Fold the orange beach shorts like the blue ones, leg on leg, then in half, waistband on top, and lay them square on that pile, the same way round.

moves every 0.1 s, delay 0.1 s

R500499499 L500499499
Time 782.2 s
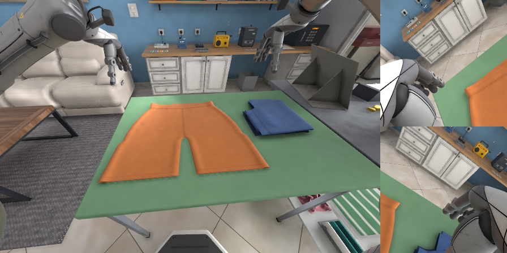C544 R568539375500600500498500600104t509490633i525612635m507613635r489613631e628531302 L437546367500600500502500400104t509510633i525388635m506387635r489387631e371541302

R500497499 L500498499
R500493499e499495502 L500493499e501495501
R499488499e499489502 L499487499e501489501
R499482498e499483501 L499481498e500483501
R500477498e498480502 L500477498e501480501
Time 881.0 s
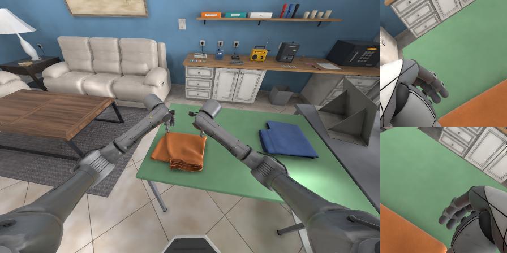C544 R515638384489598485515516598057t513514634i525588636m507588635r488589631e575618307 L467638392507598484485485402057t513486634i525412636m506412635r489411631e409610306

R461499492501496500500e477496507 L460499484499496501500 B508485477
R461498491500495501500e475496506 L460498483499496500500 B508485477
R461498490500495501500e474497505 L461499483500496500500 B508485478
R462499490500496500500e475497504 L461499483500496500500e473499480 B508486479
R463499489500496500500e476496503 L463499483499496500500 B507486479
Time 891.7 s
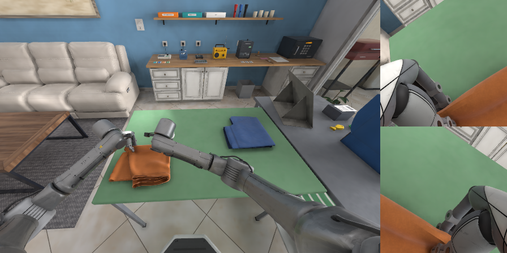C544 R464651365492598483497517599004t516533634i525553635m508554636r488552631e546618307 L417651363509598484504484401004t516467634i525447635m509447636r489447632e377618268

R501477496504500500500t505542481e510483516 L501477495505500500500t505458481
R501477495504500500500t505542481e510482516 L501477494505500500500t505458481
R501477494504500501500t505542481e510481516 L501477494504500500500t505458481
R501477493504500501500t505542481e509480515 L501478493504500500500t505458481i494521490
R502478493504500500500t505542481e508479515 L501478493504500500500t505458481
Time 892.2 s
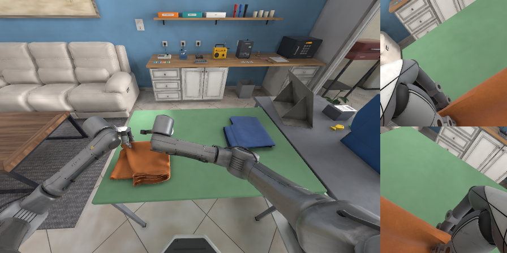C544 R464639363492599491497508600004t516533634i525553635m508554636r488552631e552610315 L417640361509599492504492400004t516466635i525446635m509446636r489447632e374616266

R502479493503500500500t505542481e507478515 L501479492504500500500t505458481
R501481493503500500500t505542481e506478514 L501481492503500500500t506458481
R501483493503500500500t505542481e505481511 L501483493503500500500t506458481
R502485494502500500500t505542481e502488507 L502486494503501501500t506458481
R502489495501500500500t505542481e501494503 L502489495t506458481
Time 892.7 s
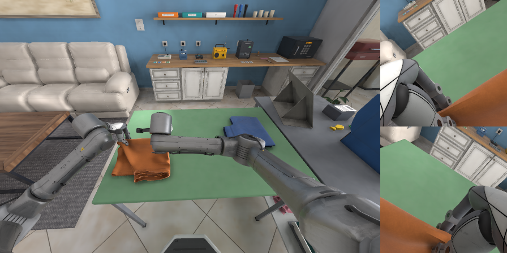C544 R464629360491600498497501600004t516534634i525553635m508554636r488552631e556600322 L417630358509600499504499400004t516467635i526447635m509446636r489447632e371614263

R501494497t505542481 L501494497500500500500t506458481
Rt505542481 Lt506458481
Rt505542481 Lt506458481
Rt506542481 Lt506458481
Rt506542481 Lt506458481
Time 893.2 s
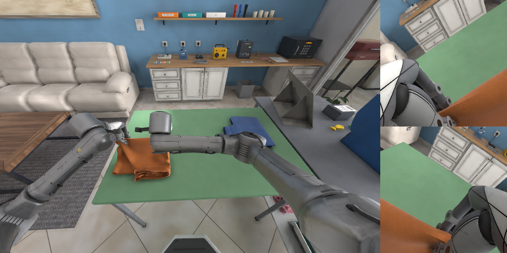C544 R465627359492600499497500600004t516534635i525553635m508555637r488551631e556598323 L417628357509600500504500400004t516467635i526447635m509446636r489447632e370613263

Rt506542481 Lt506458481
Rt506542481 Lt506458481
R501496498t506542481 L501496498t506458481
R501491497501500500500t506542481 L501490497501501500500t506458481
R501485497502500500500t506542481 L500485497502501500500t506458481
R501482496502501501500t506542481 L500481496t506458481
R501480496t506542481e498489506 L501480496501501500500t506458481
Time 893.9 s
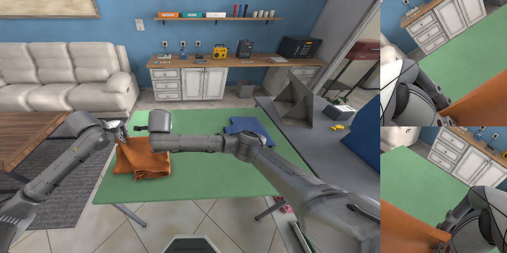C544 R465623359492600501497499600004t516534635i525554636m508555637r489551630e555597323 L417623356509600502503502400004t516466635i526447635m509446636r489447632e369612263

R500478495502501500500t506542481e499480510 L501478496502502500500t506458481
R500477495t506542481e499477511 L500477496t506458481
R500477494502501500500t506542480e497482508 L500476495502501500500t506458481
R501477494502501500500t506542480i493477488e496487505 L500476495502501500500t506458481
R500478493502501500500t506542480 L500477496502502500500t506458481
